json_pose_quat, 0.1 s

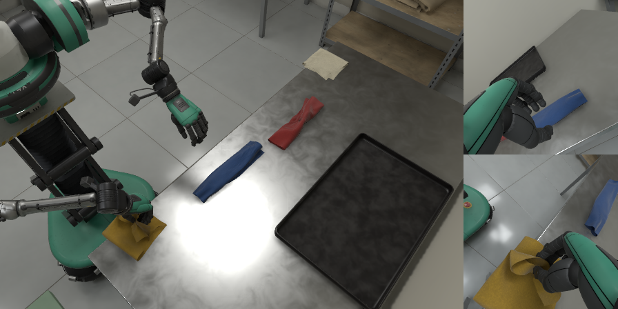R 493 9 35, 4 -31 -95, -13 94 -31, 0, tips 17 46 121, 23 58 126, 4 55 125, -13 51 122, -28 53 110. L 475 280 166, 17 -2 -98, -98 1 -17, 33, tips 15 -23 124, 21 -71 125, 4 -71 125, -13 -71 122, -28 -73 110. Base. Camera 1024 -128 1042, -39 42 -82, 74 67 0
{"right": {"position": [0.493, 0.009, 0.035], "rotation": [0.012, -0.067, 0.985, -0.156], "gripper": 0.000, "thumb": [0.017, 0.046, 0.121], "index": [0.023, 0.058, 0.126], "middle": [0.004, 0.055, 0.125], "ring": [-0.013, 0.051, 0.122], "little": [-0.028, 0.053, 0.110]}, "left": {"position": [0.475, 0.280, 0.166], "rotation": [0.057, -0.700, 0.709, -0.067], "gripper": 0.033, "thumb": [0.015, -0.023, 0.124], "index": [0.021, -0.071, 0.125], "middle": [0.004, -0.071, 0.125], "ring": [-0.013, -0.071, 0.122], "little": [-0.028, -0.073, 0.110]}, "base": [0.000, 0.000, 0.000]}

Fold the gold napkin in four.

{"right": {"position": [0.492, 0.012, 0.033], "rotation": [0.011, -0.067, 0.989, -0.134], "thumb": [0.016, 0.044, 0.122], "index": [0.021, 0.053, 0.124], "middle": [0.004, 0.056, 0.125], "ring": [-0.013, 0.057, 0.122], "little": [-0.028, 0.058, 0.110]}}
